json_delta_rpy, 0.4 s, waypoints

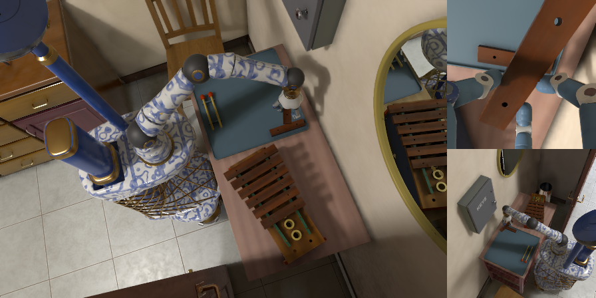R 637 -34 155, 2 -1 -100, 94 -33 2, 36, tips 0 -31 147, 19 14 145, -19 15 144. Base. Camera 340 -539 1400, -1 33 -94, 95 -30 -11

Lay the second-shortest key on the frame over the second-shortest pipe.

{"arm": {"position": {"x": -43.0, "y": -85.3, "z": 29.4}, "rotation": {"roll": 0.1, "pitch": 0.3, "yaw": -15.5}, "grip": 0.15, "thumb": {"thumb_x": 0.0, "thumb_y": 10.2, "thumb_z": -3.3}, "index": {"index_x": -4.4, "index_y": -6.2, "index_z": -2.5}, "middle": {"middle_x": 2.9, "middle_y": -5.9, "middle_z": -1.0}}, "base": {"forward": 0.1, "left": -0.1, "turn_left": 0.0}}
